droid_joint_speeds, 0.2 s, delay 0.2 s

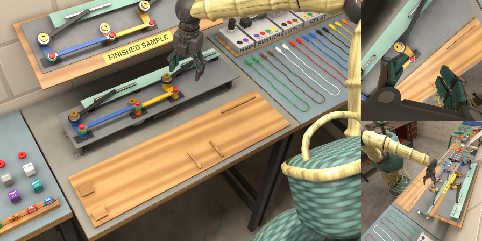R joints 148 25 23 95 -36 -65 91, 768 -250 216, 1 0 -100, -91 -42 0, 80. Torso joints 539. Camera -17 416 1120, 51 -42 -75, -61 -79 3

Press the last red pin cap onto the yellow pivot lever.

[0.45, 0.18, -0.12, 0.43, -0.03, -0.06, 0.07, 0.28, 0.000]
